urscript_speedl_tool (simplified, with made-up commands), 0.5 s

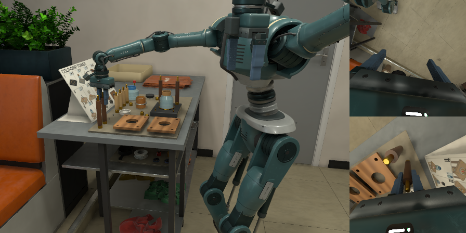R -336 412 1332, 0 100 0, -91 0 41, 22. L 157 122 663, 0 100 0, 24 0 -97, 110. Base. Camera 534, 1 34 94, 100 -2 0

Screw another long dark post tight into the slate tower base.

right: speedl(in_tool([-0.006, -0.008, -0.050, 0.00, 0.00, -0.06]), a=5)
right: rq_move(255)
left: speedl(in_tool([0.000, 0.000, 0.000, 0.00, 0.00, 0.00]), a=5)
left: rq_move(0)
set_base([0.000, 0.000, 0.000])
